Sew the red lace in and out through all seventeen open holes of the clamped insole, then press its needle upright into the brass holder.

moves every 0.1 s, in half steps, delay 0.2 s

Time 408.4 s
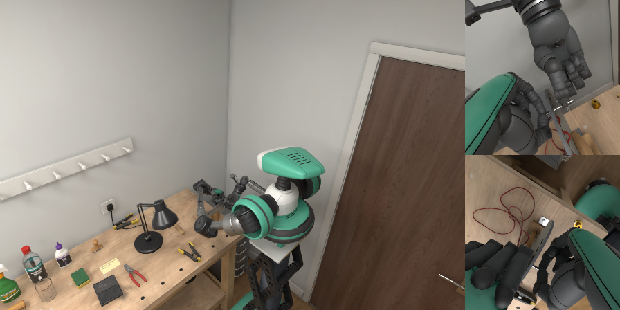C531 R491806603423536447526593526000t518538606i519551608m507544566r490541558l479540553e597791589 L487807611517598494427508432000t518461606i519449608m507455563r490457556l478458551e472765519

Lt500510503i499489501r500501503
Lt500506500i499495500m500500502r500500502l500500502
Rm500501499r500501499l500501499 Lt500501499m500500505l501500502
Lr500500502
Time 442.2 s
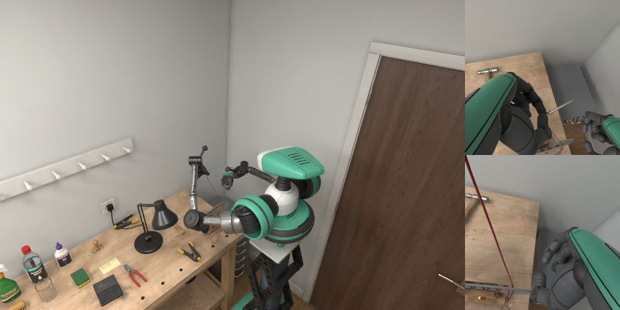C531 R495783620475593473453513587006t518532607i518562608m507544574r490540566l479539559e595775618 L466752615561576523568464436000t517461606i519449608m507455563r490457556l478458551e460750515

R526514486469524498500 L500390516528486481500e497480512
R526514486470524496500 L501390513528488483500e495474511
R527516485470524496500 L499390510527488485500e498476514
R527514485470522496500 L495388509526488486500
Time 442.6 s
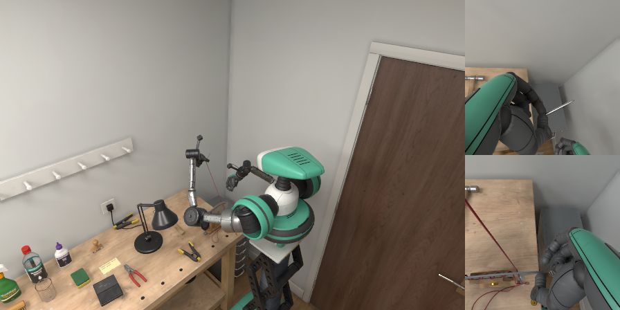C531 R501785616469584456471536589006t518532607i518562608m507544574r490540566l479539559e598779613 L466726621568558546571467437000t517461606i519449608m507455563r490457556l478458551e460745518

R527516485470522496500 L495390505526486488500
R525516486470524496500 L493390502523486490500
R521518483470524496500 L490388497523488490500t501492496i502509494
R517520482470524496500e521510483 L488388492523488492500t501490494i502510492
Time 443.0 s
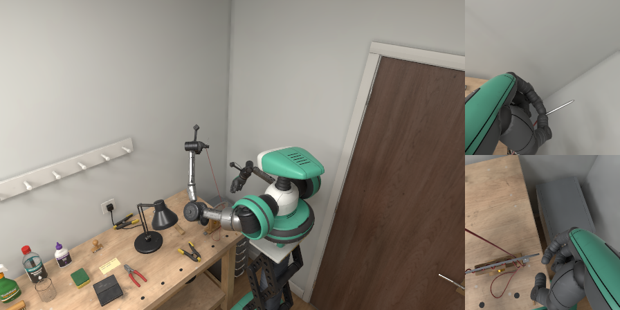C531 R506788613464576445484553583006t518532607i518562608m507544574r490540566l479539559e600782609 L466706623568544559573471438000t517461606i519449608m507455563r490457556l478458551e460741521

R513524481472524497500e527504493 L485390486522488494500t502489494i503511492
R512526480471524498500e525508486 L484390481522488494500
R510526478469524498500e516516471 L484392481521488493500t502488493i503512491
R509524475469524498500 L487390480522486494500t502487492i503513490
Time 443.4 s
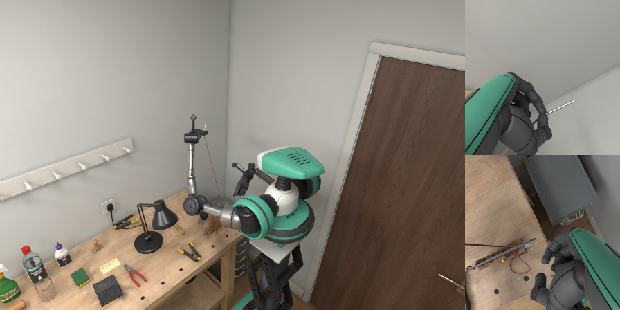C531 R509791609455564438500570572006t518532607i518562608m507544574r490540566l479539559e604784605 L463682622564529571577477440000t518461606i519449608m507455563r490457556l478458551e460733524

R508524477470524496500 L489388478522486494500
R508526477470524496500 L489390478522488494500t502486492
R510526478472522497500 L489390478521488493500t502484490i503515488
R508522479474520497500 L491390479521486493500i504516487
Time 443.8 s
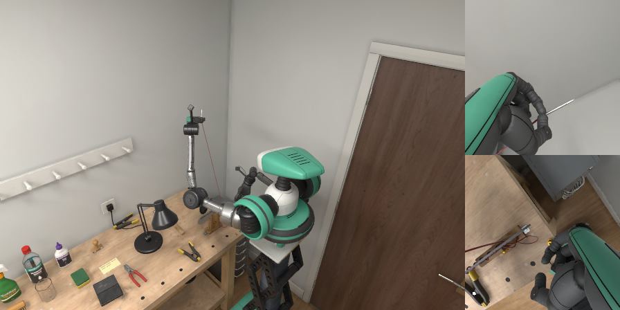C531 R510796604445551434512583554006t518532607i518562608m507544574r490540566l479539559e608788598 L460659618558515580581482444000t517461606i519449608m507455563r490457556l478458551e460723526

R507518483480516499500 L492390477521484493500
R506512487484512498500 L488392476521484491500
R504506493492508500500 L483394472522484489500t502486491i503514489e511438497
L479396470522484489500t503485491i504515488e512440493
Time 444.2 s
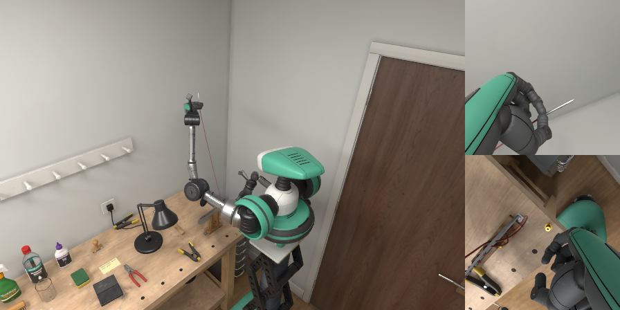C531 R512801600435539434521592534006t518532607i518562608m507544574r490540566l479539559e610791589 L457632613550498587586486451000t517461606i519449608m507455563r490457556l478458551e462708527

R498500499500500500500 L480396468522482489500t503484490i504516487e515438490
L486394469522482489500e517434482
R500500500 L492394469523482492500e520434480
L497392466524480494500e528436487
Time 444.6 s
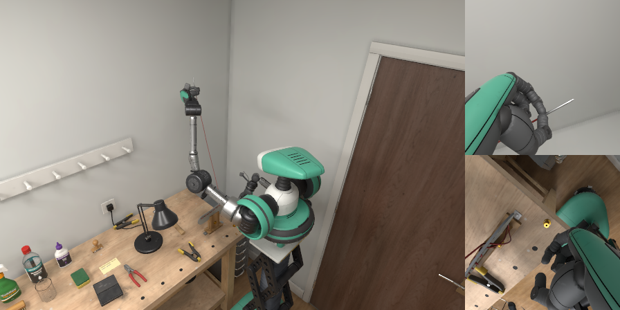C531 R512801600434537435522593531006t518532607i518562608m507544574r490540566l479539559e611791589 L453613608540484590589486457000t518461606i519449608m507455563r490457556l478458551e464698526

L500396463526480495500e531442492
L498398460528480497500
L497404458529480500500
L494412459529480500500
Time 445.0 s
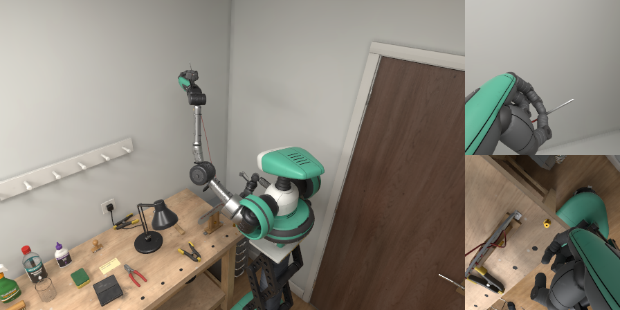C531 R512802600434537435522593531006t518532607i518562608m507544574r490540566l479539559e610791589 L451588600526464590594489469000t518461606i519449608m507455563r490457556l478458551e472681523

L493422465529480500500
L495434472526482503500
L498448479522486504500
L498462485518490503500
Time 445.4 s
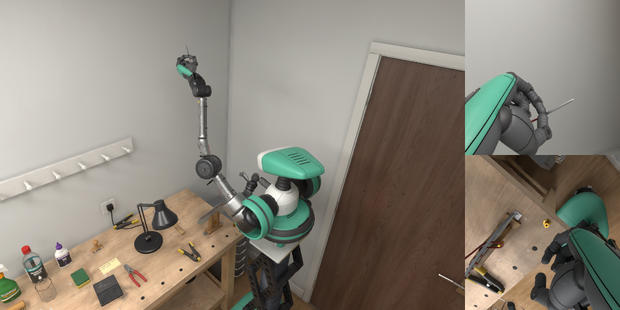C531 R512802599434537435522593531006t518532607i518562608m507544574r490540566l479539559e610791589 L449569592514447583598495480000t518461606i519449608m507455563r490457556l478458551e478673522

L498476493512494501500
L497486495508496502500
hold
hold
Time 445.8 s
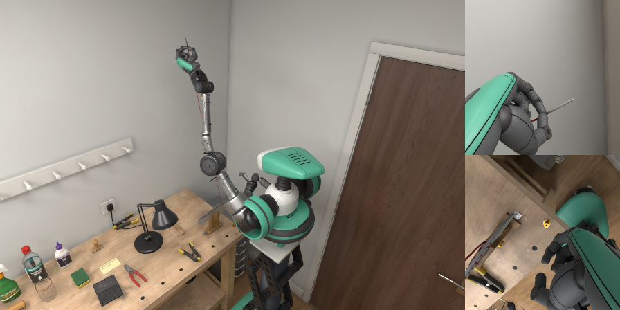C531 R512802600434537435522593531006t518532607i518562608m507544574r490540566l479539559e610791589 L449562589510438578599499486000t518461606i519449608m507455563r490457556l478458551e482671522

hold
hold
hold
hold
